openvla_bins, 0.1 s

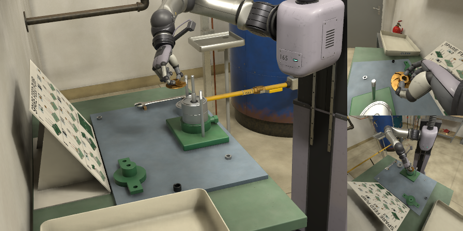R 8 -89 1307, 47 88 12, -52 38 -76, 8, tips 14 24 90, 15 52 92, 5 38 53, -8 36 47. Base. Camera 658, -8 -91 -41

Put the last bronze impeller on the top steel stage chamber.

136 123 136 128 126 127 0 128 128 128 128 128 128 128 128 128 128 128 128 128 128 128
